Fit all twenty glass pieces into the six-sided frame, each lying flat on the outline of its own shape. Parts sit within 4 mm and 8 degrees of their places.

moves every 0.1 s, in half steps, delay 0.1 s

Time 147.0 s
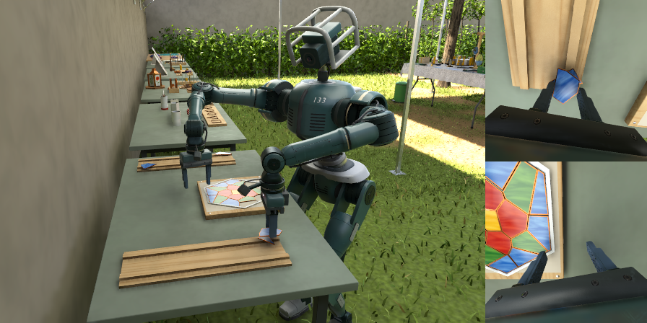C520 R451637585500600499403500474076e455564661 L518636500500600499484501599044e591561503

R409500595500592500500e505498576 L495500600500474500500
R409500595500592502500 L495500600500474500500e475480510
R411500595500592502500 L495500600500474500500
R409500595502592500500 L495500600502476500500
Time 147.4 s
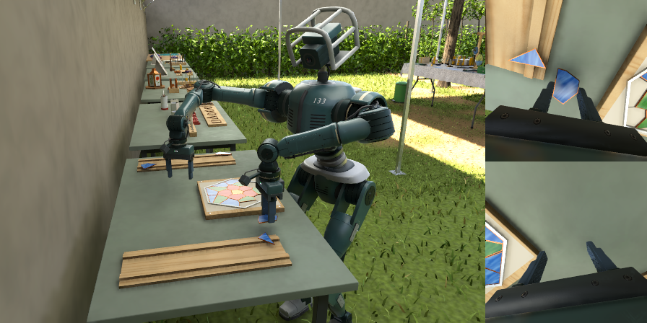C520 R432637605499600499408500539076e456563676 L517636521500600499466501594044e586557505

R409502595502592500500 L495502600502476500500
R409500593500592500500 L495500600502474500500
R409500595500592500500 L495500600500474500500
R409500593500592500500 L495500598500474500500
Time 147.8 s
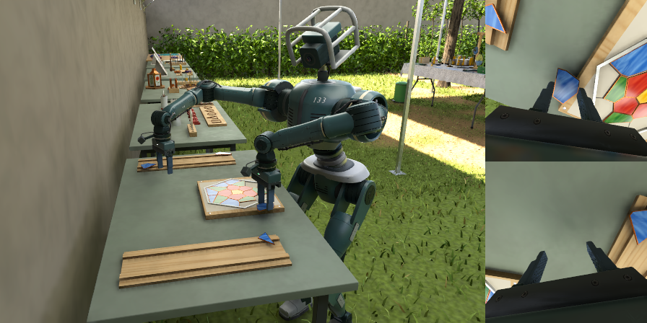C520 R410637627500600499460500592076e458566684 L516636544500600500448500586044e577556509

R414502588502586502500 L496504592500476500500
R421504581502578502500 L497510584502478500500e451494531
R438508564500562502500 L498514567502484500500
R457510544500544502500 L498512547500488500500
